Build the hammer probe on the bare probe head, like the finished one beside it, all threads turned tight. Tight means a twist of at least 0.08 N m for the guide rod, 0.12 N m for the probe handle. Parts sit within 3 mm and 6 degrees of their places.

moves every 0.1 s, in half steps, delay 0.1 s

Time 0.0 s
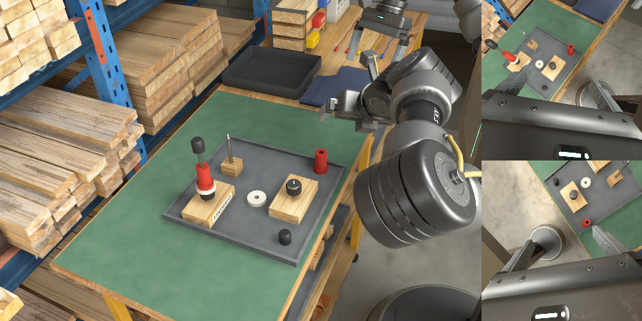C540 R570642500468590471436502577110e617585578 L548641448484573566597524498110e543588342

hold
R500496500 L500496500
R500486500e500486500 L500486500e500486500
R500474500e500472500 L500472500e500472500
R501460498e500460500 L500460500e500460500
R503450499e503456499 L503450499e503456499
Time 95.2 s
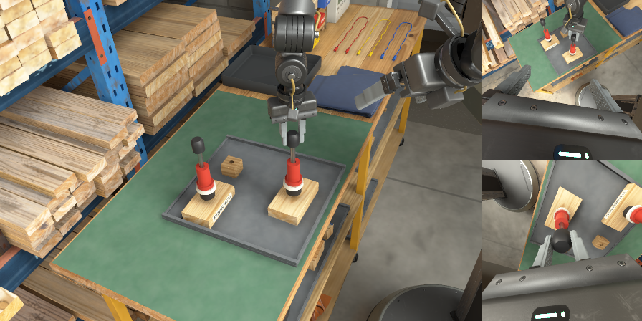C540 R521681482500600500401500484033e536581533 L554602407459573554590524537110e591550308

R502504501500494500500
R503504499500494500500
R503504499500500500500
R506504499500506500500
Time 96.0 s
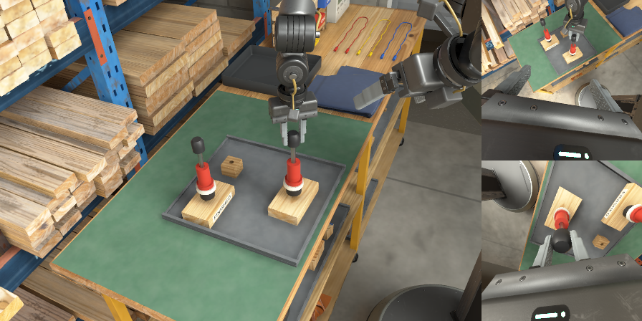C540 R522680481500600500401500484033e536581533 L554602407459573554590524537110e591550308

R500504496
R499504497498504499500
R499504494498506499500
R497504493
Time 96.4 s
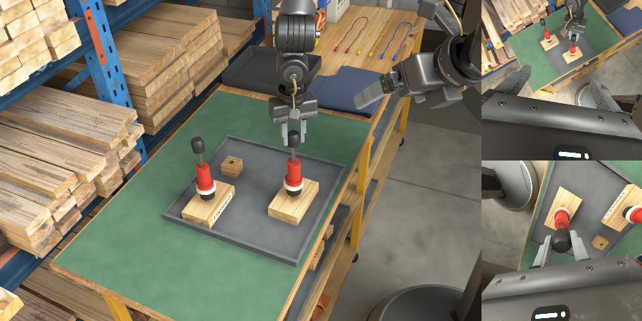C540 R522680481500600500401500484033e536581533 L554602407459573554590524537110e591550308

R495504492500496500500
R497502493500492500500
R497504493
R496504495500502500500
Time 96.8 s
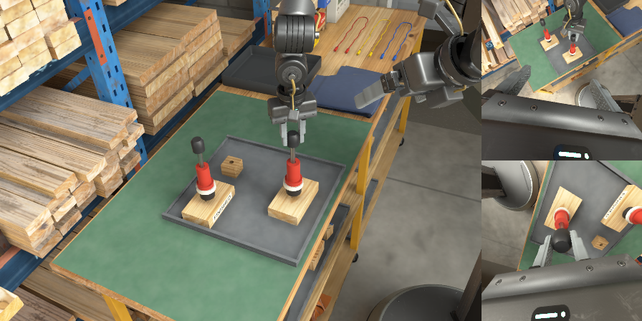C540 R521680481500600501402500482033e535581532 L554602407459573554590524537110e591550308

R495504497498508499500
R497504498
R498502499499498502500
R497502501499492502500
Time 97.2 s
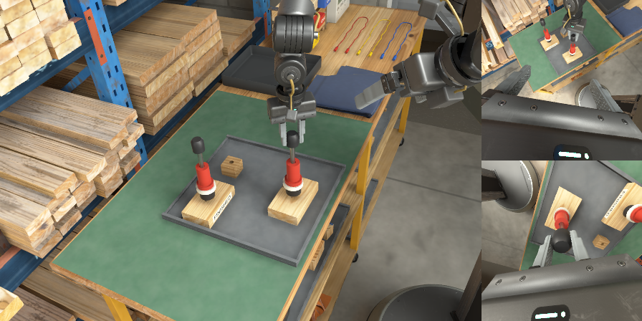C540 R521680481501600500401501485033e536582532 L554602407459573554590524537110e591550308

R496504502
R496504502500502500500
R496504500500506500500
R498504499
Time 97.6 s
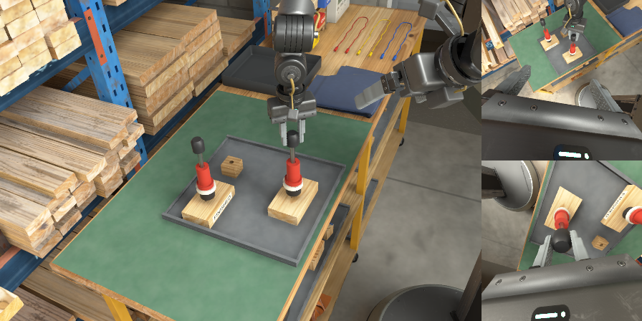C540 R521681482500600500401500483033e536582533 L554602407459573554590524537110e591550308

hold
R498504499500502500500
hold
R500504500
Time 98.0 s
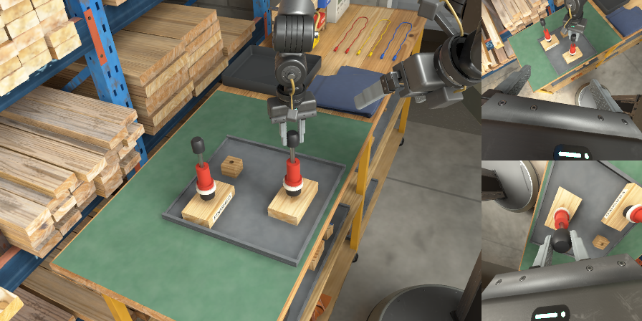C540 R521681481500600500401500484033e536582533 L554602407459573554590524537110e591550308

R499504502
R500504504500496500500
R500504504500492500500
R502504504
R503504507500500500500
